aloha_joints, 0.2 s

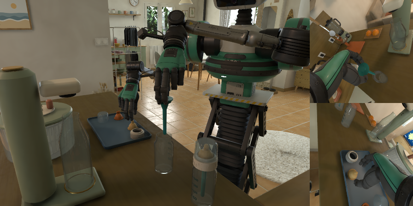R joints -20 43 23 129 57 -75 -10, 369 -328 71, 0 -2 -100, 92 40 0, 51, tips 15 13 125, 23 80 126, 6 80 125, -10 40 66, -22 39 59. L joints 93 7 -80 79 50 -102 88, 543 -41 249, 3 1 -100, -92 -40 -3, 42, tips 14 -18 124, 23 -75 125, 6 -75 125, -10 -42 58, -22 -41 52. Torso joints 363. Base. Camera 1021 283 429, -76 -57 -32, -60 80 -1
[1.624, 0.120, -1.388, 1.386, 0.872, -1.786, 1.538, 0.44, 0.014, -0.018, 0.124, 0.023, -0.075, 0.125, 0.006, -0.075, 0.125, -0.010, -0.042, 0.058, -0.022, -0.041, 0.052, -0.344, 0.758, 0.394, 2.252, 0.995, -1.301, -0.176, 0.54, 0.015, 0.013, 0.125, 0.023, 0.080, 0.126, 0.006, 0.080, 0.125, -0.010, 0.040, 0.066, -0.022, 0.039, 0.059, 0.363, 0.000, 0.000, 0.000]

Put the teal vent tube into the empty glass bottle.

[1.617, 0.118, -1.391, 1.398, 0.868, -1.789, 1.551, 0.28, 0.015, -0.024, 0.124, 0.023, -0.071, 0.125, 0.006, -0.071, 0.125, -0.011, -0.042, 0.058, -0.021, -0.040, 0.053, -0.354, 0.748, 0.381, 2.240, 0.981, -1.279, -0.188, 0.54, 0.016, 0.013, 0.125, 0.023, 0.080, 0.126, 0.006, 0.080, 0.125, -0.010, 0.040, 0.066, -0.021, 0.039, 0.059, 0.363, 0.000, 0.000, 0.000]
